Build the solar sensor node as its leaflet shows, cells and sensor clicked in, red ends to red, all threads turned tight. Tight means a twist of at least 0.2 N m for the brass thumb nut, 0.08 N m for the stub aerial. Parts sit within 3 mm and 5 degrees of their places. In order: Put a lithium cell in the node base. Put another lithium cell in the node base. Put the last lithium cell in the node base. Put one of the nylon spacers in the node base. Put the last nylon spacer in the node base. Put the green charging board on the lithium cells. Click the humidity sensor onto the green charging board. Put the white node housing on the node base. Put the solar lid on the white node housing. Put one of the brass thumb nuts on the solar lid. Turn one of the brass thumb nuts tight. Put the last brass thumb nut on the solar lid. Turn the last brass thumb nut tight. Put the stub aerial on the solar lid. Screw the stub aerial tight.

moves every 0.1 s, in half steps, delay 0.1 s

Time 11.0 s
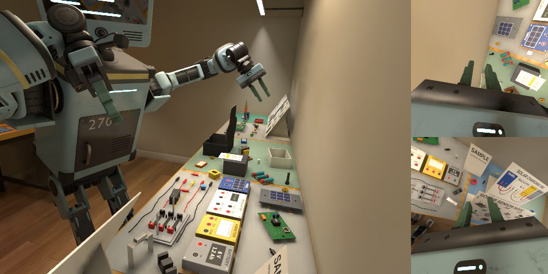C517 R456529363552579467520451415036e378526339 L562529489558579479425561525026e502504571

hold
hold
hold
hold
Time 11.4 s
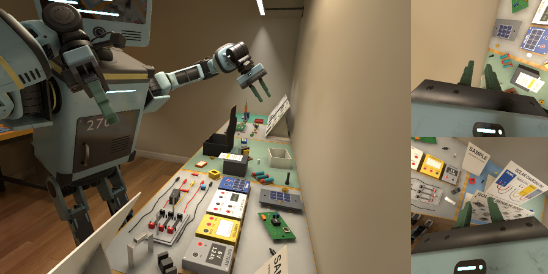C517 R456529361551579466520451415036e378526337 L562529487558579478425561525026e502504569

hold
hold
hold
hold
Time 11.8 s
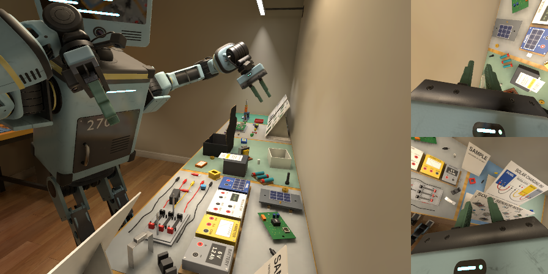C517 R456529361551579466520451415036e378526337 L562530487557579478425561525026e502504569

hold
hold
E508501
E531506
E563513
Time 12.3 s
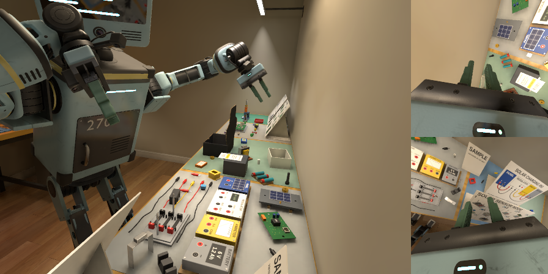C517 R456529361551579466520451415036e378526337 L562530487558579478425561525026e502504569

E596520
E620525
E628527
E620525
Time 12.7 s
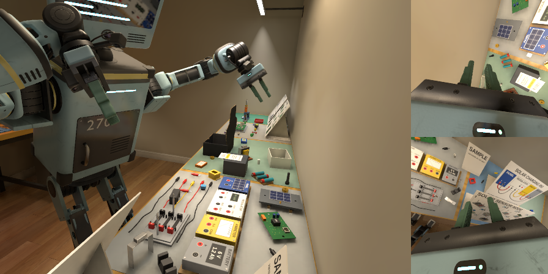C517 R456529361551579466520451415036e378526337 L562530487558579478425561525026e502504569

E596520
E561513
hold
hold
